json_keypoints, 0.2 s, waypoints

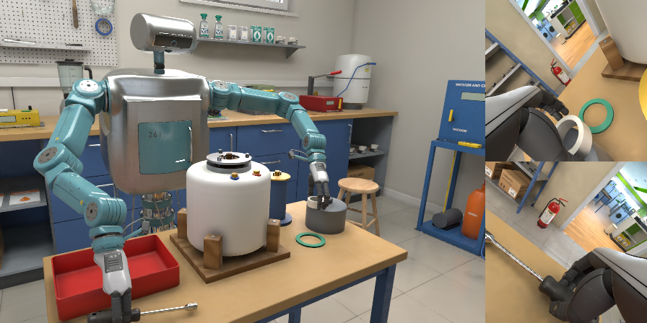R 683 -290 738, 0 0 -100, 99 -14 0, 23, tips 16 27 124, 21 64 125, 5 67 125. L 509 408 808, 5 -8 -100, -93 35 -7, 80, tips 15 3 124, 21 -92 125, 4 -92 125. Base. Camera 1331 -402 1243, -82 51 -26, 52 86 3
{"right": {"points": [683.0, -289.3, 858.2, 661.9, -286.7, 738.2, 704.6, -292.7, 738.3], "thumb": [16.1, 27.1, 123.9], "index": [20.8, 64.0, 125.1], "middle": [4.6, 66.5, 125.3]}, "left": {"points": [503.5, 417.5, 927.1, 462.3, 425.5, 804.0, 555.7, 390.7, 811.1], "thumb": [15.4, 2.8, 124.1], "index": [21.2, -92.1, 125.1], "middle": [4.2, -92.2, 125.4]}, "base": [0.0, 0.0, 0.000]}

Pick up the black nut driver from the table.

{"right": {"points": [683.0, -289.2, 858.6, 669.2, -287.5, 738.6, 697.4, -291.4, 738.7], "thumb": [18.4, 53.4, 114.2], "index": [19.8, 46.7, 119.0], "middle": [4.9, 55.4, 121.2]}, "left": {"points": [502.1, 417.5, 935.0, 459.8, 425.6, 811.9, 555.4, 390.1, 819.2], "thumb": [16.0, 5.3, 123.5], "index": [21.1, -92.4, 125.1], "middle": [4.5, -92.0, 125.4]}}
